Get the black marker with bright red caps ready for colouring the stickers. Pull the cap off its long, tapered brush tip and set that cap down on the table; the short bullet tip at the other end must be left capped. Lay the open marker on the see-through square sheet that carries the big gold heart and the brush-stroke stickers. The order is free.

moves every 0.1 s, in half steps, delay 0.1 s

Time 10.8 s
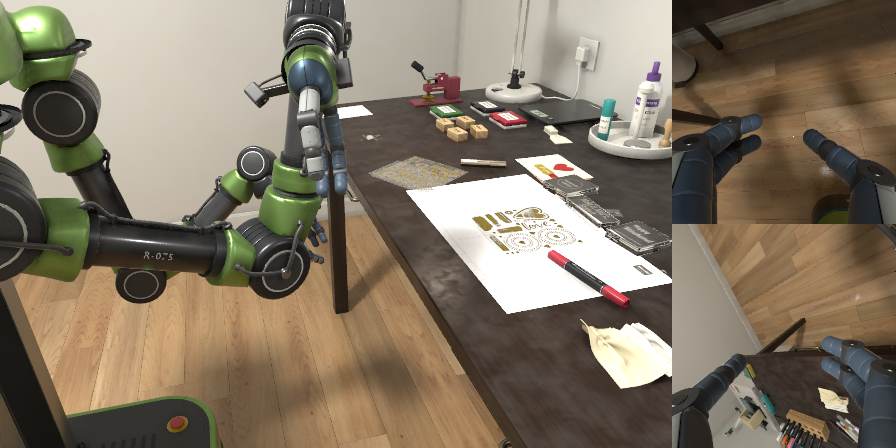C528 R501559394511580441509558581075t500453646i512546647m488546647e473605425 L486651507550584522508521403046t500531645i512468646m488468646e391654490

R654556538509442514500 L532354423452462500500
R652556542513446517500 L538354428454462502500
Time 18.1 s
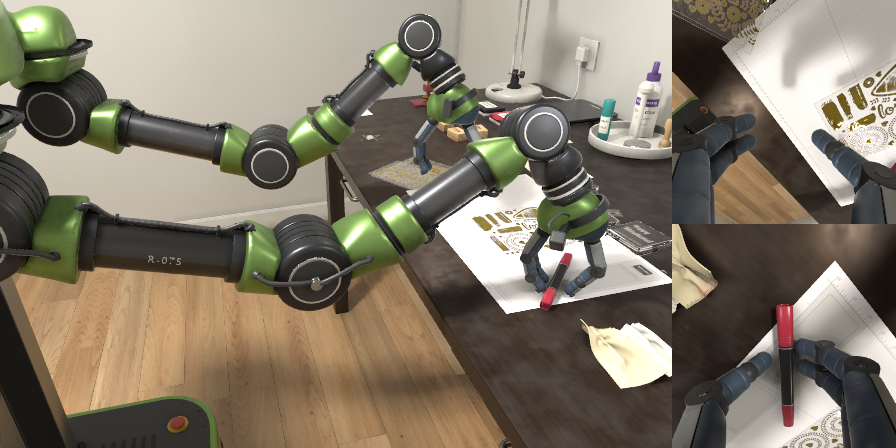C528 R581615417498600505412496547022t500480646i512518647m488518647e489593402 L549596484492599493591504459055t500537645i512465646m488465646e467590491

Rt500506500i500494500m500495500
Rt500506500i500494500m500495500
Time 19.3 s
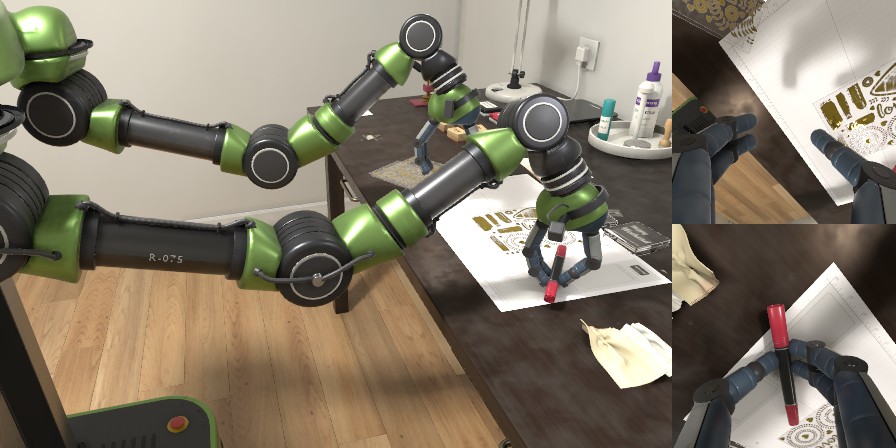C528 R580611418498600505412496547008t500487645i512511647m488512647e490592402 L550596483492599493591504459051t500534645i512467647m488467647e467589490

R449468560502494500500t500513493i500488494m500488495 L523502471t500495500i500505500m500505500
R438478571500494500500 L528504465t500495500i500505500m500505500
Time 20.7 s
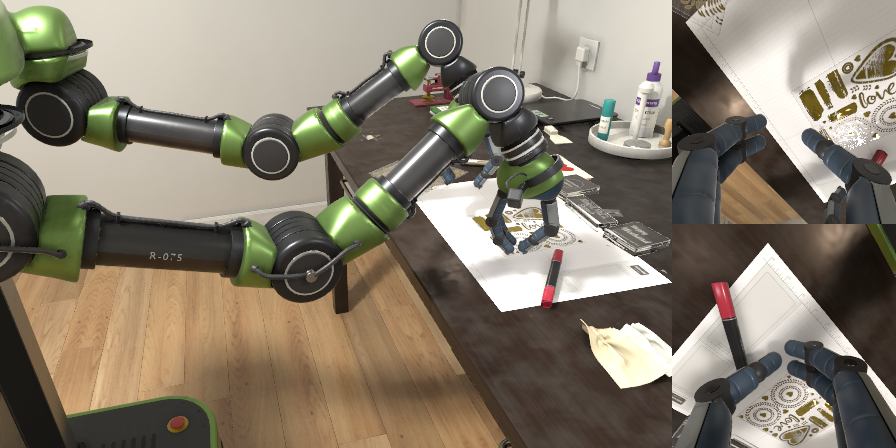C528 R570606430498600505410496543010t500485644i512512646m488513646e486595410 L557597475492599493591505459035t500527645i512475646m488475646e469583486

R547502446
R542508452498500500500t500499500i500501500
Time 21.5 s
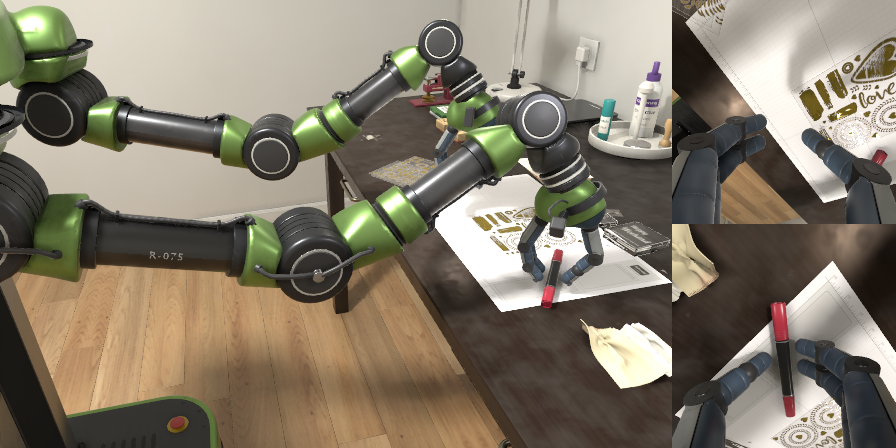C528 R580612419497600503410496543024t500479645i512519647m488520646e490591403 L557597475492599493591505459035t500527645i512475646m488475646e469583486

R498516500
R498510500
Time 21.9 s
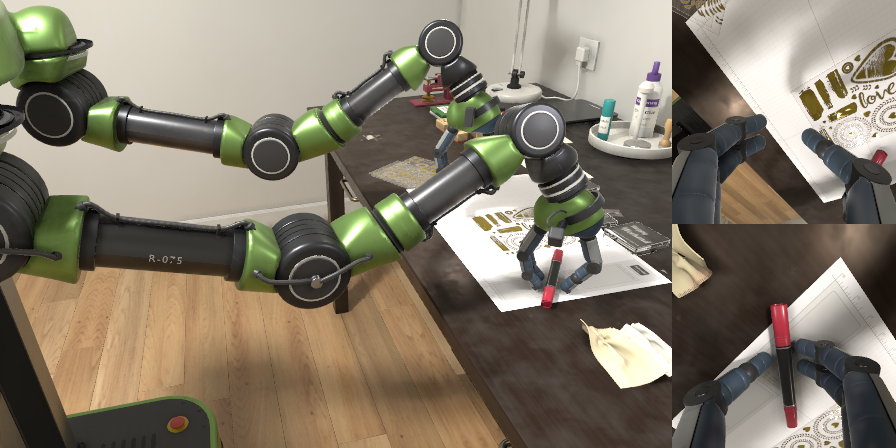C528 R580615419497600503410496543024t500479645i512519647m488520646e489593403 L557597475492599493591505459035t500527645i512475646m488475646e469583486

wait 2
Rt500504500i500495500m500495500
hold
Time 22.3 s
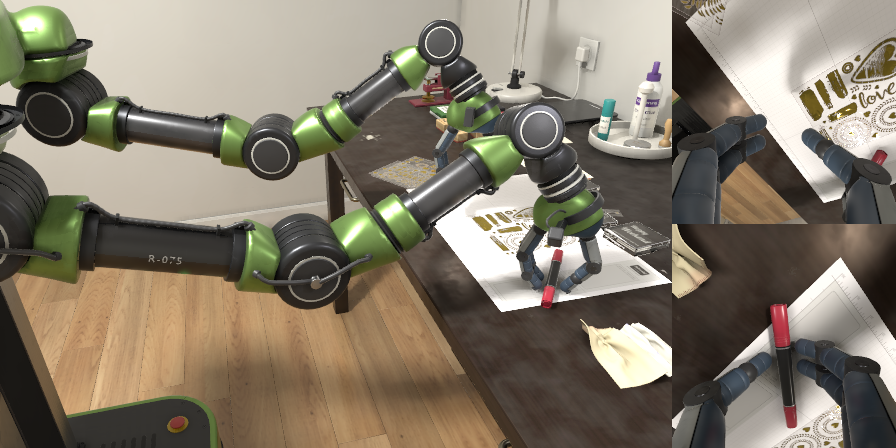C528 R580615419497600503410496543024t500479645i512519647m488520646e489593403 L557597475492599493591505459035t500527645i512475646m488475646e469583486

R498502500t500504500i500495500m500495500
Rt500505500i500495500m500495500
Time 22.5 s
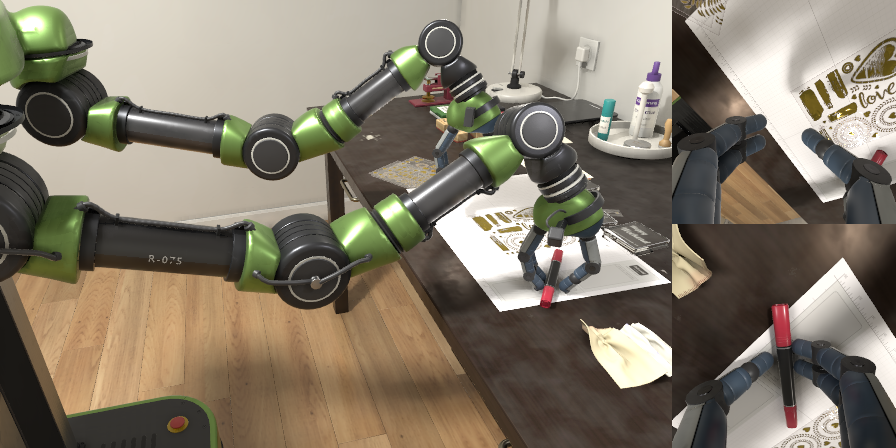C528 R580615419497600503410496543018t500481645i512516647m488516647e489593403 L557597475492599493591505459035t500527645i512475646m488475646e469583486

Ri500495500m500495500
Rt500505500i500495500m500495500
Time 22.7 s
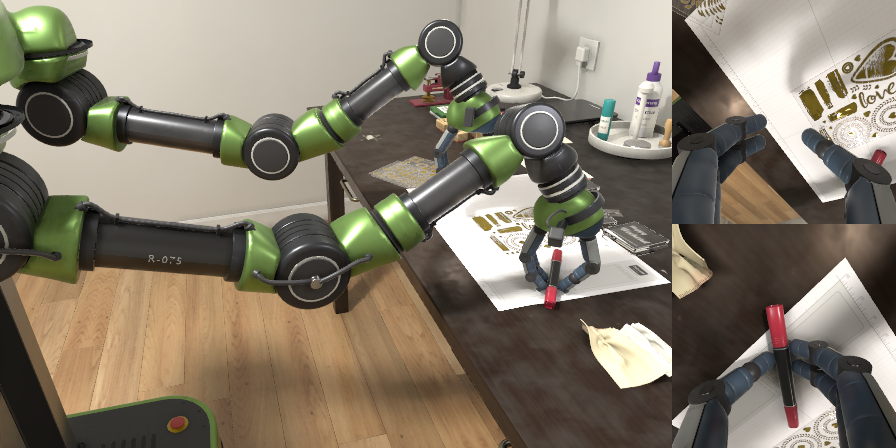C528 R580615419497600503410496543014t500483645i512513647m488514647e489593403 L557597475492599493591505459035t500527645i512475646m488475646e469583486

Rt500502499i500498499m500498499
Rt500513495i500490496m500490496
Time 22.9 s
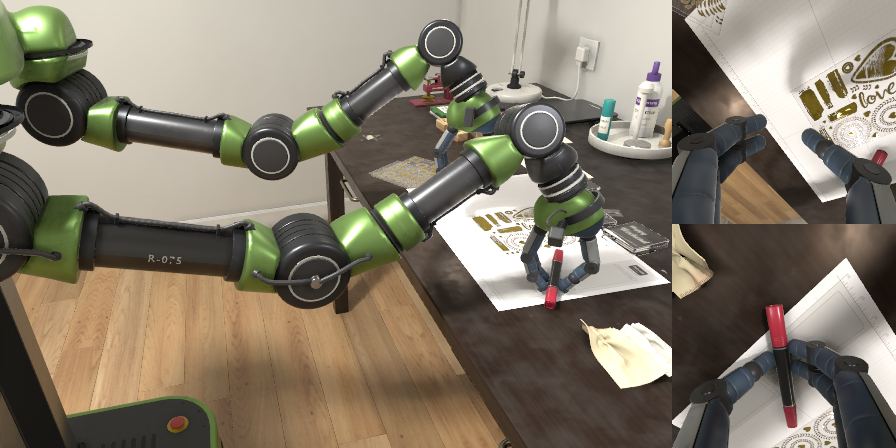C528 R580615419497600503410497544012t500483646i512512647m488513647e489593403 L556597475492599493591505459035t500527645i512475646m488475646e469583486

Rt500522490i500483493m500483493
Rt500526487i500480491m500480491
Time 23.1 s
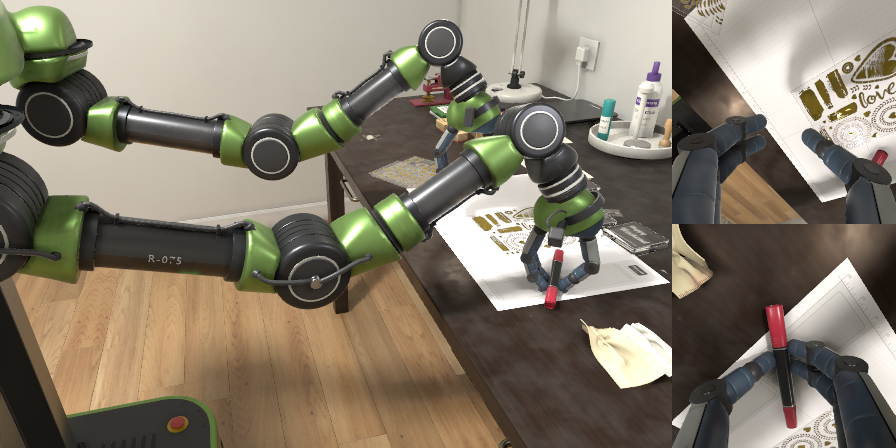C528 R580615419497600503410496544010t500484645i512511647m488512646e489593403 L557597475492599493591505459035t500527645i512475646m488475646e469583486

hold
hold
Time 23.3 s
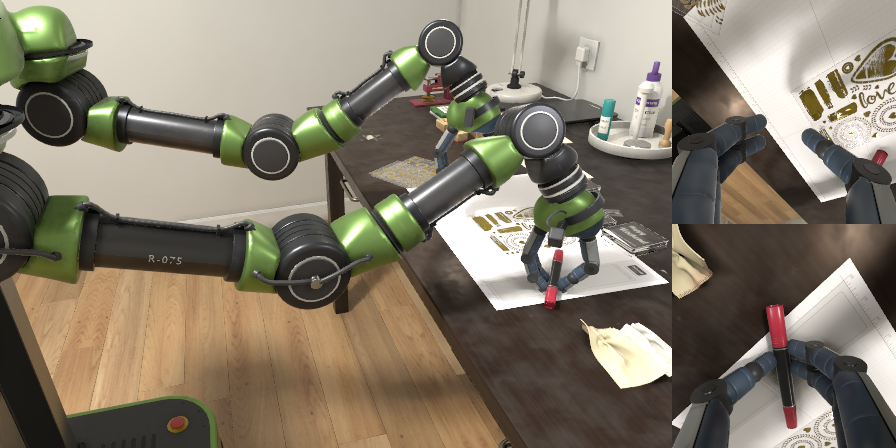C528 R580615419497600503410496544009t500485645i512511647m488511646e489593403 L557597475492599493591505459035t500527645i512475646m488475646e469583486

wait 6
R496496502
R496490502
R496480502502500500500
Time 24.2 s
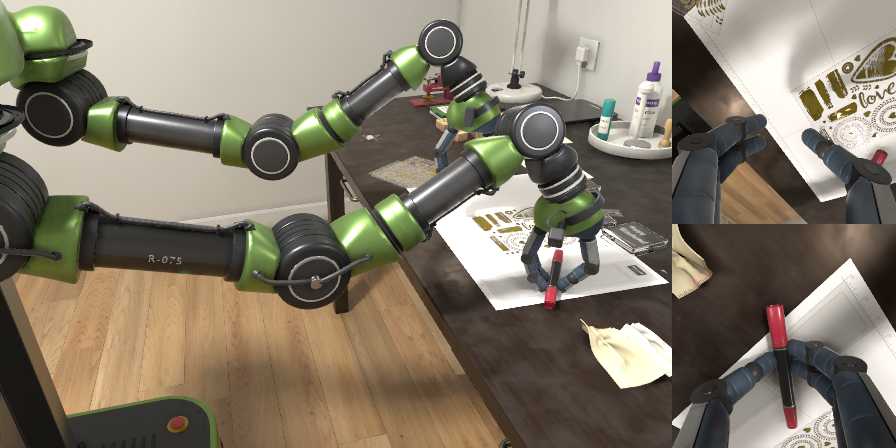C528 R580615419497600503410496543009t500485645i512511647m488511646e489593403 L557597475492599493591505459035t500527645i512475646m488475646e469583486

R496470502
R490464507502500498500
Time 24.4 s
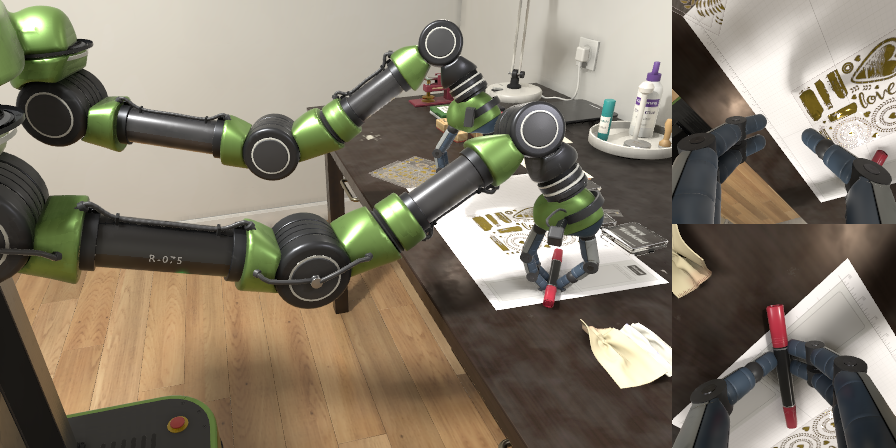C528 R580615419497600503410496543009t500485645i512511647m488511646e489593403 L557597475492599493591505459035t500527645i512475646m488475646e469583486

R483462517502500498500
R468464532502498498500 L500498496
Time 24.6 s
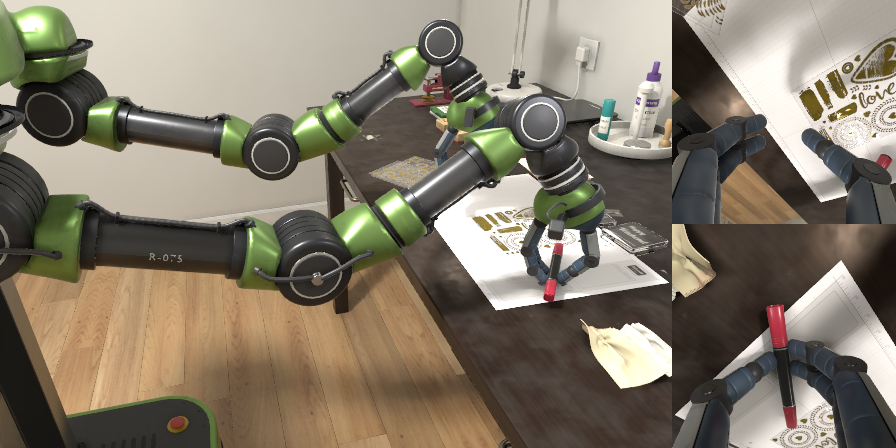C528 R579612419497600504410496543009t500485645i512511647m488511646e489592403 L557597475492599493591505459035t500527645i512475646m488475646e469583486

R456468548 L504500492
R443478563502496500500 L511500487
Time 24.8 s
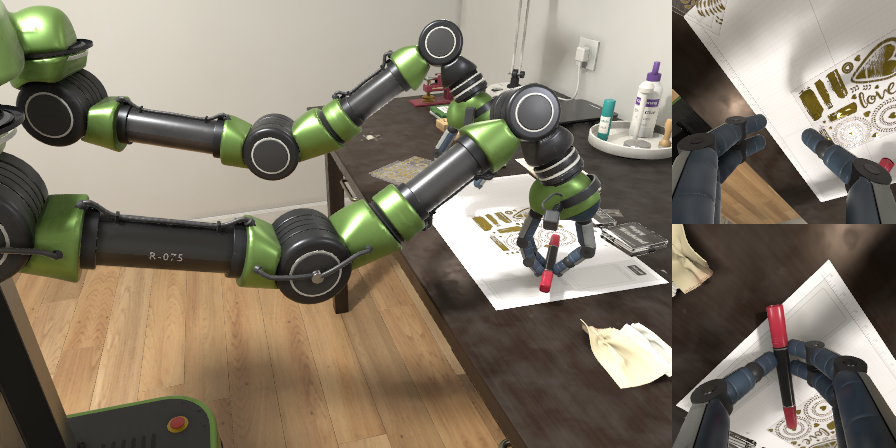C528 R578609421498600504410496543009t500485645i512511647m488511646e489592404 L557597475492599493591505459035t500527645i512475646m488475646e469583486

R434486573 L515502481
R430492579500496502500 L519500475
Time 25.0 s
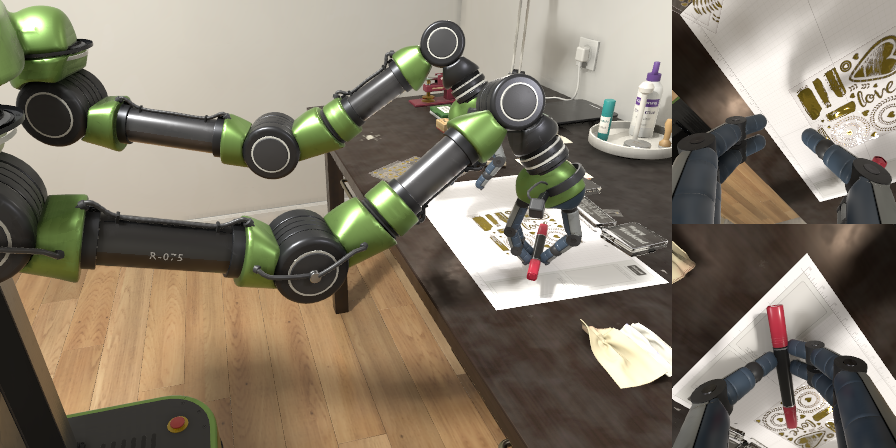C528 R573607426498600505410496542009t500485645i512511647m488511646e487594407 L558598474492599493591505459035t500527645i512475646m488475646e470582485

R430498579 L521502471
R434498575500496502500 L521502471500498498500
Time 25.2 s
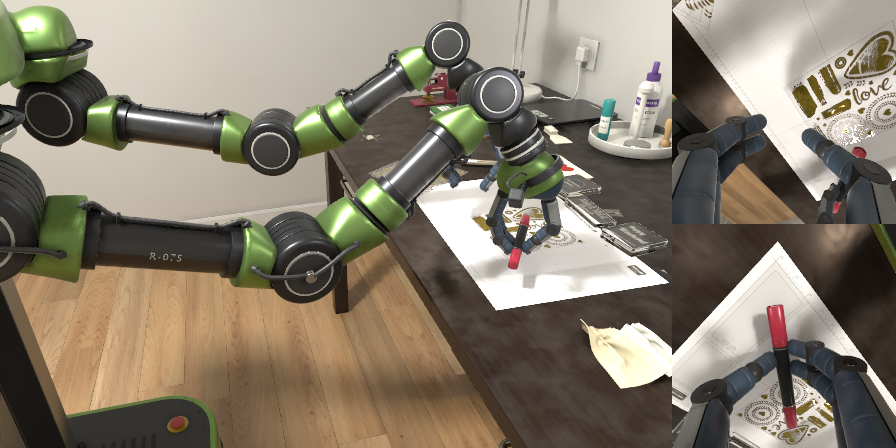C528 R568606433498600505409496542009t500485645i512511647m488511646e485596411 L559598472492599493591505459035t500527645i512475646m488475646e470580484

R441500565 L519502475
R453498550 L515502479
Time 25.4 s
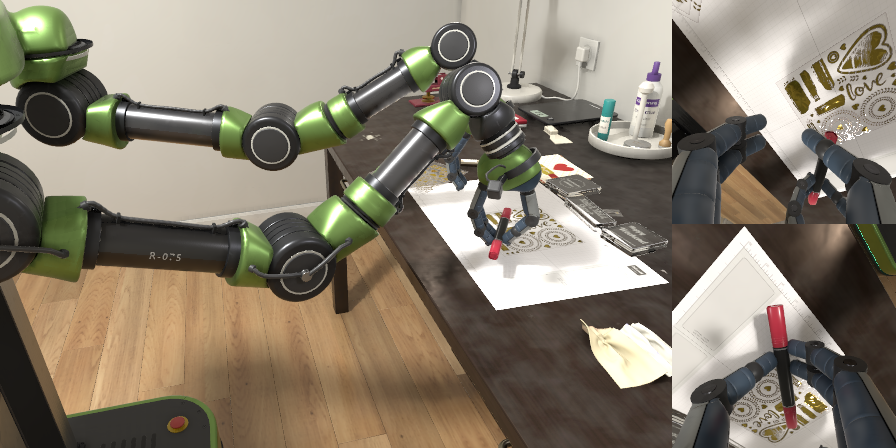C528 R562606439498600505409496541009t500485645i512511647m488511646e482598414 L561598470492599493591505459035t500527645i512475646m488475646e471576483

R466498536500498500500 L511500485
R481498519
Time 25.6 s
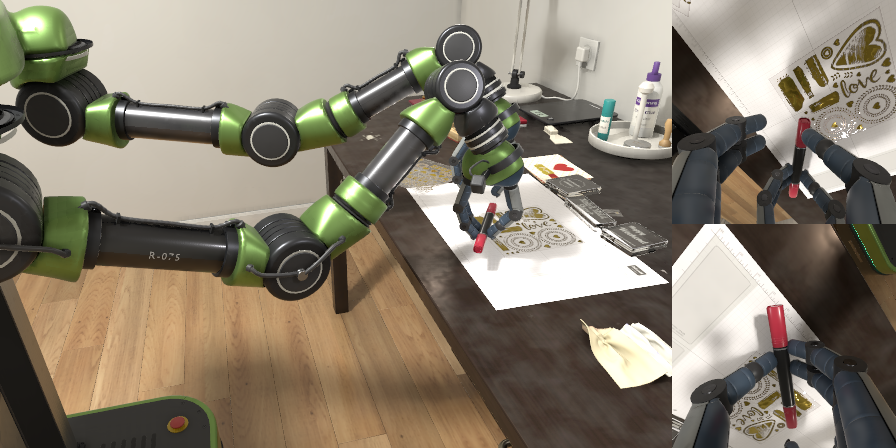C528 R558606444497600505408496540009t500485645i512511647m488511646e480600417 L563598468492599493592505460035t500527645i512475646m488475646e471574482

R490500509 L500498496
hold
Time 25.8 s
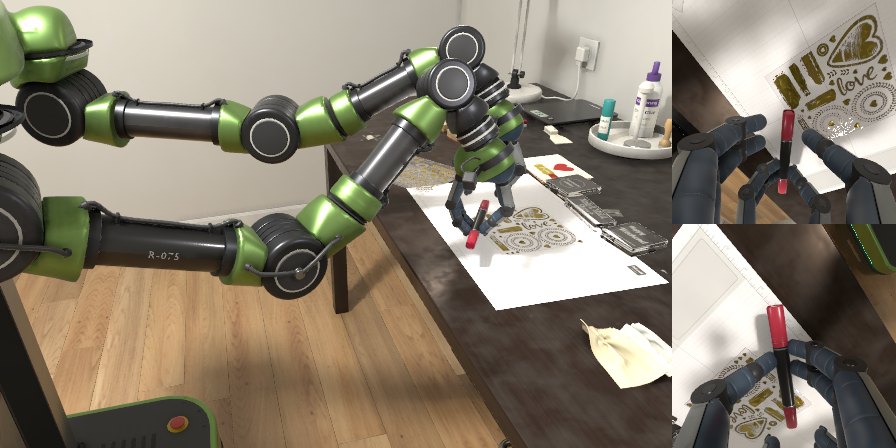C528 R556606447498600505408496540009t500485645i512511647m488511646e479600418 L564599467492599493592504460035t500527645i512475646m488475646e471573481

hold
hold
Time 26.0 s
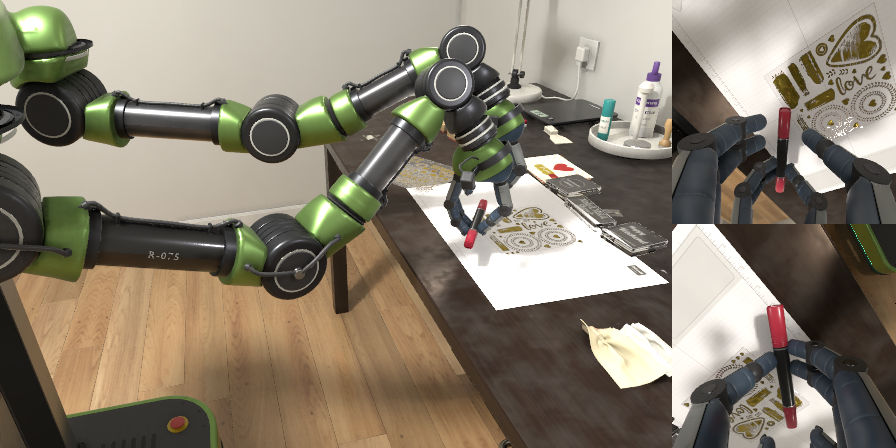C528 R556606447497600505408496539009t500485645i512511647m488511646e479601419 L564598467492599493592504460035t500527645i512475646m488475646e471573481

hold
L496504498t500495500i500504500m500504500
L494510496
L494520494502498500500
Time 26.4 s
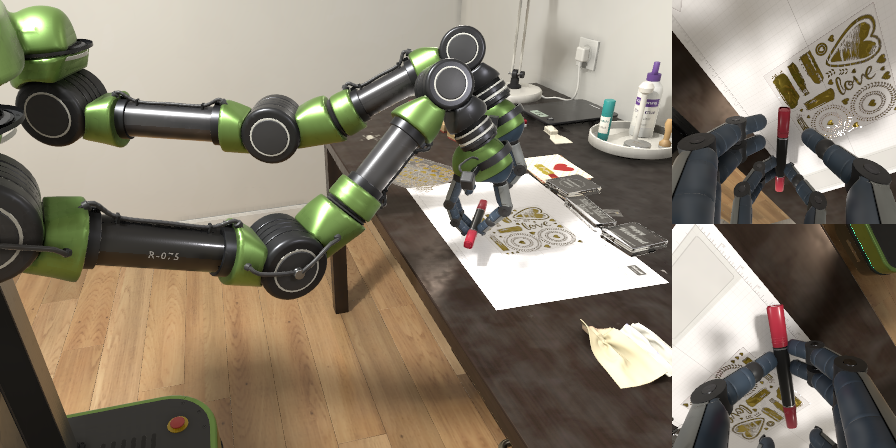C528 R556606447497600505408496539009t500485645i512511647m488511646e479601419 L564599467492599493592504460033t500526645i512475646m488475646e471573481

L492526494t500498499
L494530494t500492498i500506499m500506499
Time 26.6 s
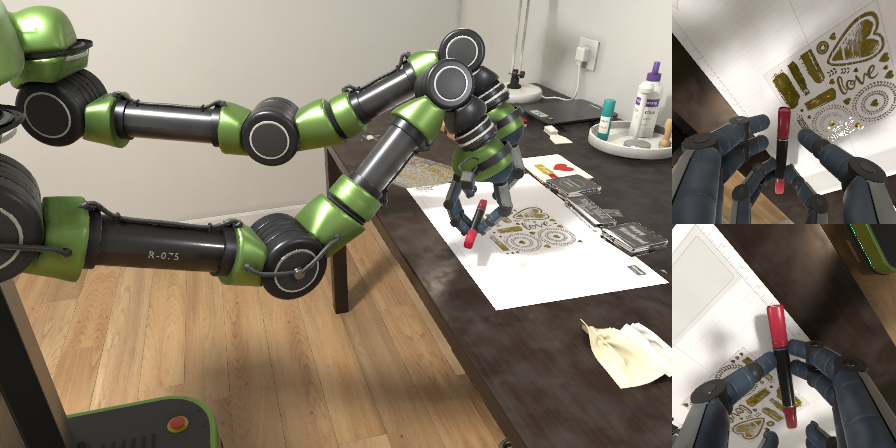C528 R556606447497600505408496539009t500485645i512511647m488511646e479601419 L564600466492599493592504460027t500522645i512478646m488478646e471574481

L494530496t500496500i500504500m500504500
L496522498i500503501m500503501
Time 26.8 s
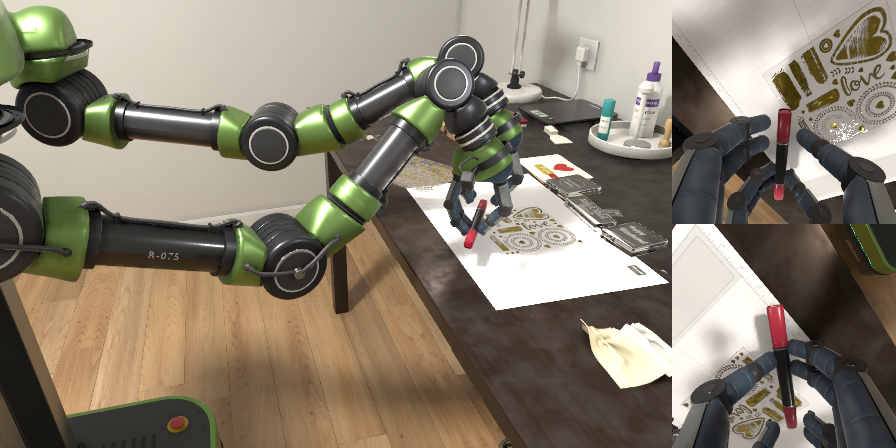C528 R556606447497600505408496539009t500485645i512511647m488511646e479601419 L563603466492600494592505461023t500520644i512479646m488479646e470577480

L496516500t500498501i500503501m500503501
Lt500497501i500504501m500504501
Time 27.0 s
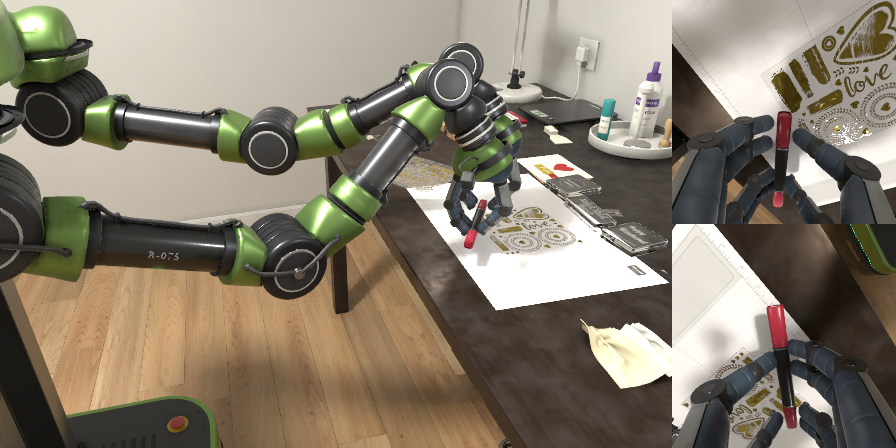C528 R556606447497600505408496539009t500485645i512511647m488511646e479601419 L563605465492600494592505461019t500517645i512482646m488482646e470578480

Lt500496501i500505500m500505500
Lt500496500i500506500m500506500
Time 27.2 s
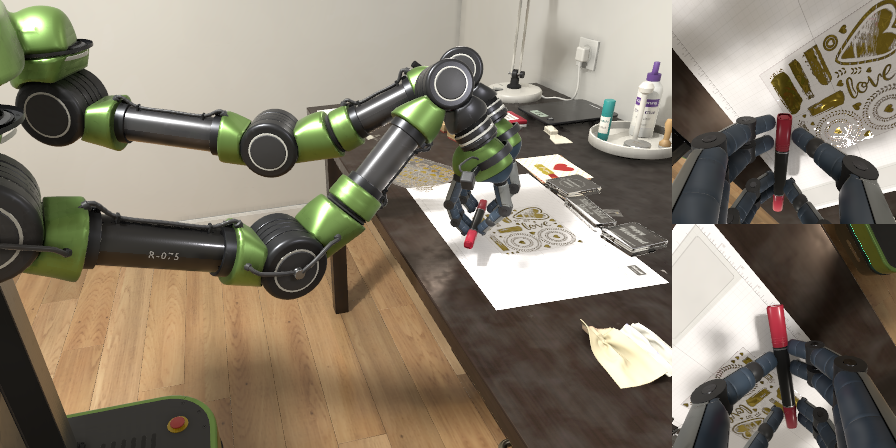C528 R556606447497600505408496539009t500485645i512511647m488511646e479601419 L563606465492600494592505461015t500516645i512484647m488484647e470579480

Lt500500499i500501500m500503500
Lt500490496i500508497m500508497
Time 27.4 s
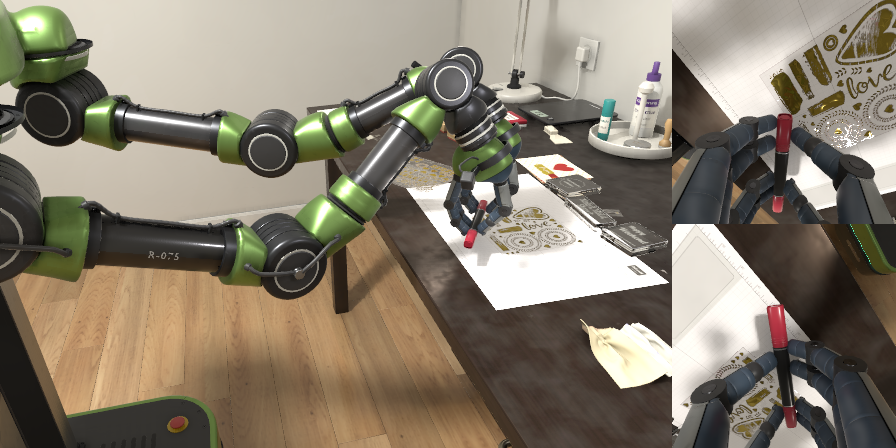C528 R556606447497600505408496539009t500485645i512511647m488511646e479601419 L563606465492600494592505461012t500515646i512485647m488486647e470579480

Lt500481490i500515493m500514493
R496498498 L498498502t500474486i500520490m500519490
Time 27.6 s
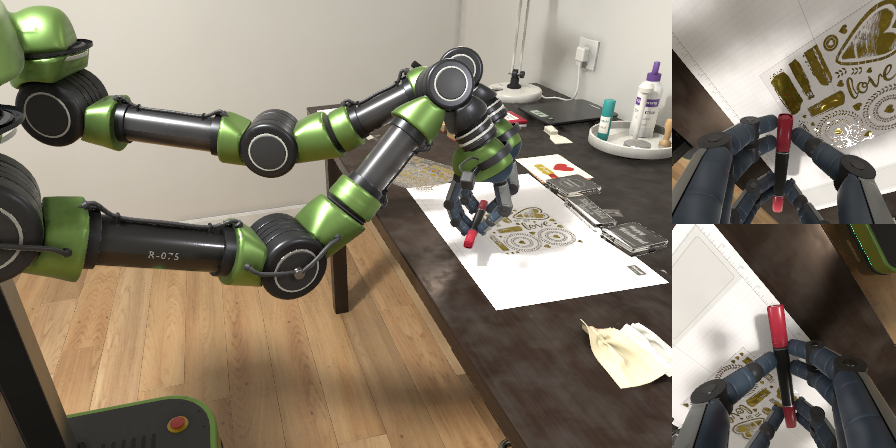C528 R556606447497600505408496539009t500485645i512511647m488511646e479601419 L563606465492600494592505461011t500515645i512486647m488486647e470579480

R496498496 L500498504t500476487i500519491m500519491
R494498492 L502498508t500477488
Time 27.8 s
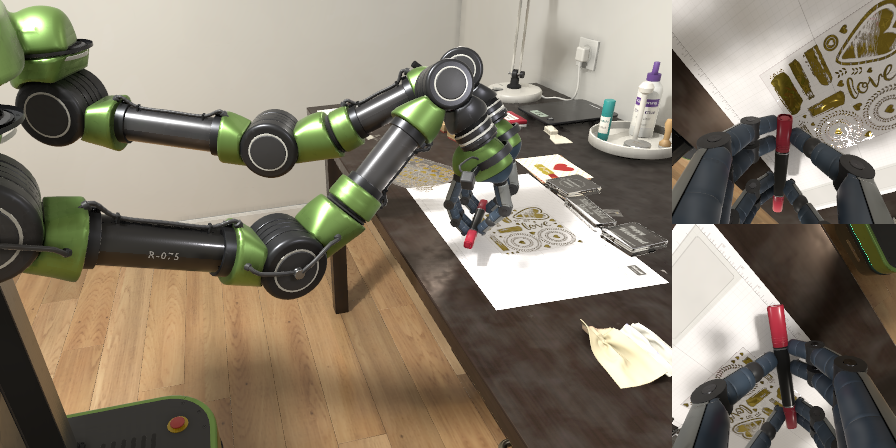C528 R556606447497600505408496539009t500486644i512511647m488512647e479601419 L563606465492599494592505461009t500513644i512487647m488487646e470579480

R493498486 L503498514
R491498480 L505498520
